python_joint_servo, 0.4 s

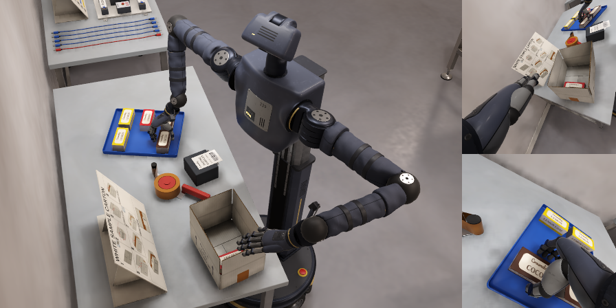R joints 54 95 -130 112 -20 -36 149, 211 -502 50, -3 17 -99, 73 -67 -14, 68, tips 15 5 125, 21 88 125, 4 88 125, -12 89 122, -28 90 109. L joints 99 96 -100 111 117 -63 -51, 401 391 341, 0 0 -100, -50 87 0, 30, tips 55 -104 74, 27 -144 97, 4 -153 102, -17 -144 98, -40 -122 85. Torso joints 828. Base. Camera 1077 950 1648, -46 -53 -71, -76 65 2
right.servo_j([0.950, 1.652, -2.276, 1.957, -0.356, -0.624, 2.594])
right.gripper.move(0.068)
right.move_thumb(0.015, 0.005, 0.125)
right.move_index(0.021, 0.088, 0.125)
right.move_middle(0.004, 0.088, 0.125)
right.move_ring(-0.012, 0.089, 0.122)
right.move_little(-0.028, 0.090, 0.109)
left.servo_j([1.721, 1.667, -1.751, 1.944, 2.038, -1.102, -0.891])
left.gripper.move(0.030)
left.move_thumb(0.055, -0.104, 0.074)
left.move_index(0.027, -0.144, 0.097)
left.move_middle(0.004, -0.153, 0.102)
left.move_ring(-0.017, -0.144, 0.098)
left.move_little(-0.040, -0.122, 0.085)
torso.move(0.828)
base.move(0.000, 0.000, 0.000)

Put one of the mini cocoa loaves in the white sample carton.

right.servo_j([0.908, 1.579, -2.282, 1.903, -0.403, -0.649, 2.687])
right.gripper.move(0.067)
right.move_thumb(0.015, 0.006, 0.125)
right.move_index(0.021, 0.089, 0.125)
right.move_ring(-0.012, 0.088, 0.122)
left.servo_j([1.721, 1.668, -1.751, 1.944, 2.038, -1.102, -0.892])
left.move_thumb(0.056, -0.105, 0.075)
left.move_middle(0.005, -0.153, 0.102)
left.move_little(-0.040, -0.123, 0.085)
